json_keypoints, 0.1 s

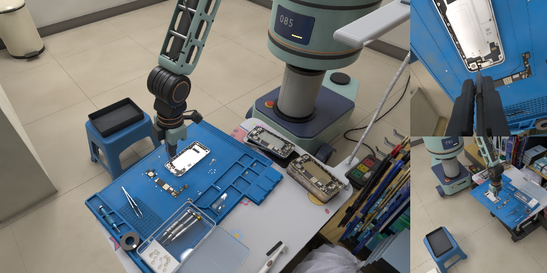R 699 56 482, 9 -1 -100, 3 100 0, 10. Camera 945 521 1083, -44 -55 -71, -77 63 -1
{"arm": {"points": [687.5, 56.6, 601.3, 698.3, 41.1, 481.8, 699.0, 70.8, 481.7]}}

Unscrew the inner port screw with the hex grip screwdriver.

{"arm": {"points": [692.5, 67.7, 601.6, 694.3, 51.6, 482.3, 707.7, 66.5, 482.1]}}
